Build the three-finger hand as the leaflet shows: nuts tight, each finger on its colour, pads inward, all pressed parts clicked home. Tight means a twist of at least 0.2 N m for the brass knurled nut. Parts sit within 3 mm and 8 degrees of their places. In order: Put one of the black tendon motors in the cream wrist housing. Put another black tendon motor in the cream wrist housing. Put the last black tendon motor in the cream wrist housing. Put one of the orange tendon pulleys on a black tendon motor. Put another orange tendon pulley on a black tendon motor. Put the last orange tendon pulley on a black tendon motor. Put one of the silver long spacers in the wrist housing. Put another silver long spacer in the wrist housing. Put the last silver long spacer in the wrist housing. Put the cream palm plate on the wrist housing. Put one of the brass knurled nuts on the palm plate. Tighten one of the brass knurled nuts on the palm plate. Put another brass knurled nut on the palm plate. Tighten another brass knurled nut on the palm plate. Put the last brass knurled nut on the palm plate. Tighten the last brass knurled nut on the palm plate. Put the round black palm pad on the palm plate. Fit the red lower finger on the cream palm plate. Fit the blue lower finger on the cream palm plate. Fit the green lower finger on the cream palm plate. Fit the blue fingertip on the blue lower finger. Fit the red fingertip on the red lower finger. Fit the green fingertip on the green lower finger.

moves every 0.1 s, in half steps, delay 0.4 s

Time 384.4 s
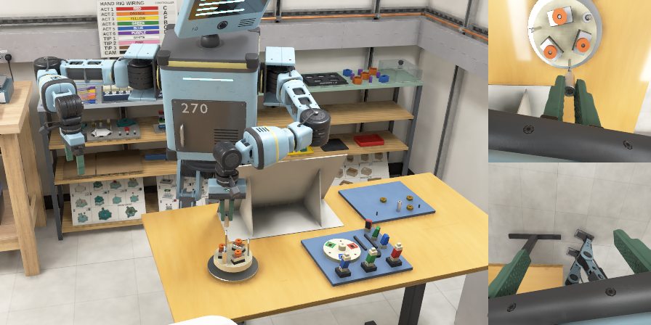C527 R365716663499600501445499584110e329655730 L492732609500600500400500494014e560668646

L500504500
L502508501
L502508501503500499500
L502508501
L500508500
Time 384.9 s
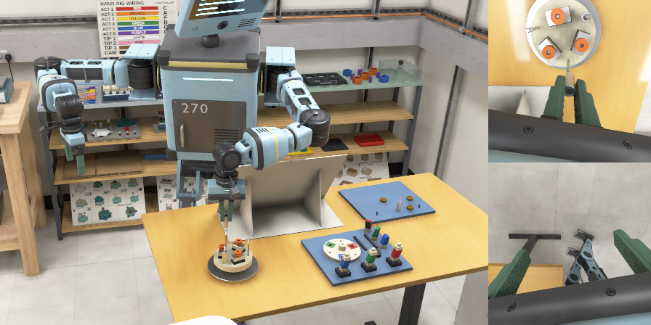C527 R365716663499600501445499584110e329655730 L492732609499600500400499494014e560669646

L500510500
L500512500
L500512500
L500510500
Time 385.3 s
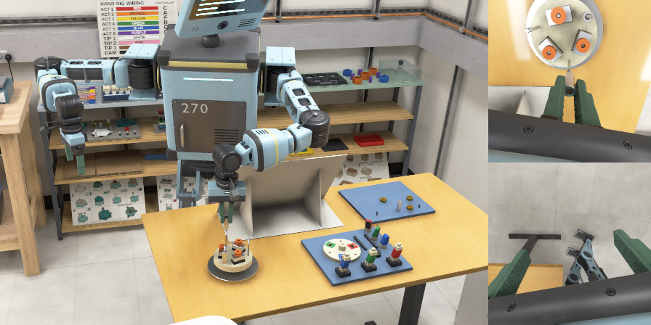C527 R365716663499600501445499584110e329655730 L492734609500600501400500494014e560669646

L500506500
hold
hold
hold
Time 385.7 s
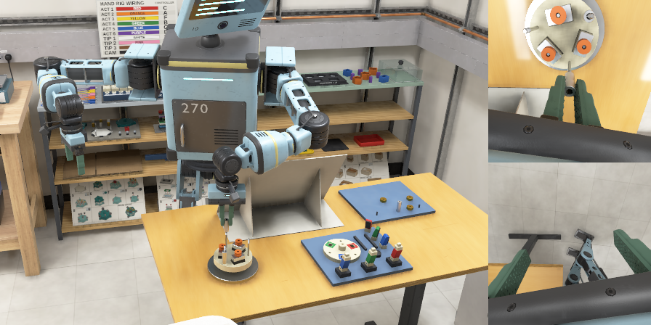C527 R365716663499600501445499584110e329655730 L493737609500600501400500494013e560671646

L500514500
L500530500
L500542500
L500546500
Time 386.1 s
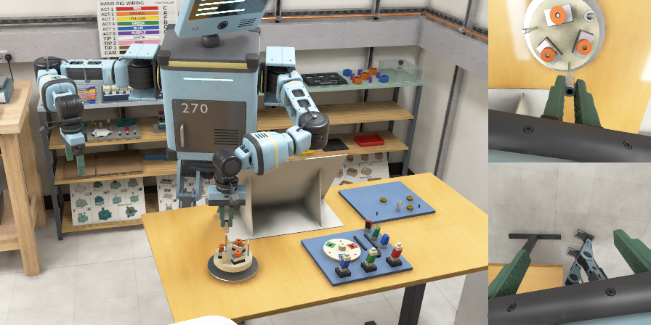C527 R365716663499600501445499584110e329655730 L493737609500600501400500494013e560671646

L500544500
L500536500
L500524500
L500516500
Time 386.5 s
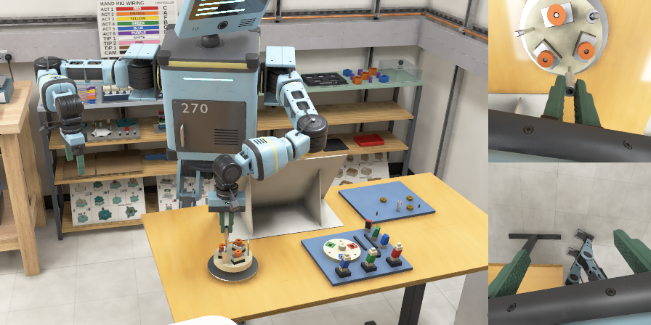C527 R365716663499600501445499584110e329655730 L492745609500600501400500494013e559675647

L500508500
hold
hold
L500502500500500500515
